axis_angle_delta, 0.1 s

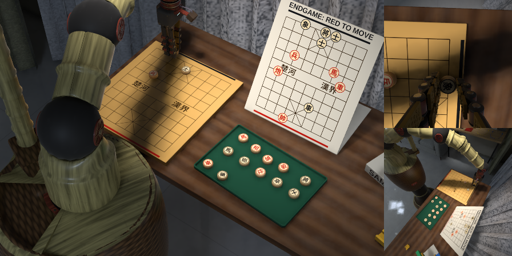R 566 566 59, 0 0 -100, 89 45 0, 28. Base. Camera -164 -852 1449, 32 58 -75, 86 -51 -3

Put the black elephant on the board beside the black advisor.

position: 0.1 0.0 -0.6; rotation: -0.12 0.12 0.99 0.5; gripper: 0.0
base: 0.0 0.0 0.0
